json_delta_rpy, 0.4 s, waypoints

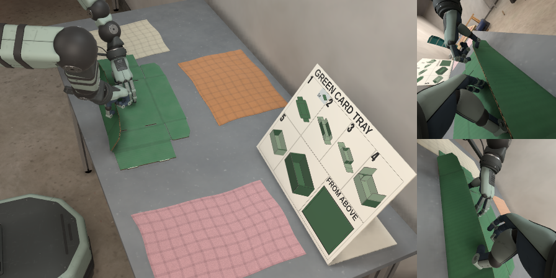R 437 -74 52, 10 7 -99, 79 60 12, 22, tips 13 16 89, 13 65 91, 6 36 62, -9 34 56. L 470 52 13, 3 -3 -100, -12 99 -3, 81, tips 15 10 102, 18 -89 104, 5 -90 105, -11 -90 102. Base. Camera 316 -1219 982, 25 69 -68, 95 -32 2

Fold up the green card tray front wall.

{"right": {"position": {"x": -28.0, "y": -0.3, "z": 5.0}, "rotation": {"roll": 1.6, "pitch": -2.2, "yaw": 0.1}, "grip": 0.30, "thumb": {"thumb_x": -0.9, "thumb_y": -2.4, "thumb_z": 1.4}, "index": {"index_x": 0.0, "index_y": -0.8, "index_z": -0.1}, "middle": {"middle_x": 0.0, "middle_y": 0.0, "middle_z": 0.1}, "ring": {"ring_x": 0.0, "ring_y": 0.2, "ring_z": 0.3}}, "left": {"position": {"x": -5.6, "y": 3.1, "z": -15.7}, "rotation": {"roll": -0.1, "pitch": 0.9, "yaw": -0.2}, "grip": 0.89, "thumb": {"thumb_x": 1.7, "thumb_y": -3.4, "thumb_z": 0.3}, "middle": {"middle_x": -0.5, "middle_y": 1.0, "middle_z": 1.4}}, "base": {"forward": -0.2, "left": -0.1, "turn_left": 0.0}}
